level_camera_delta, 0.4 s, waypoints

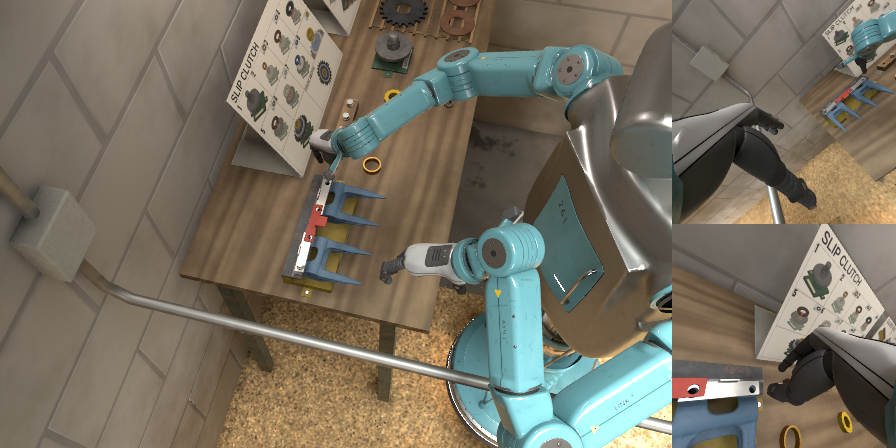R -86 1292 868, 0 100 0, -65 0 76, 12, tips 15 28 125, 15 66 125, 6 43 74. L 98 994 434, 0 100 0, 97 0 -26, 96, tips 15 12 123, 21 -106 124, 4 -107 125. Base. Camera 2256, -4 88 48, 100 5 0

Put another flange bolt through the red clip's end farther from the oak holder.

R528506621500492500499t500500500i499500500m500500500 L500500500t500500500i500499500m500500500 B500500500
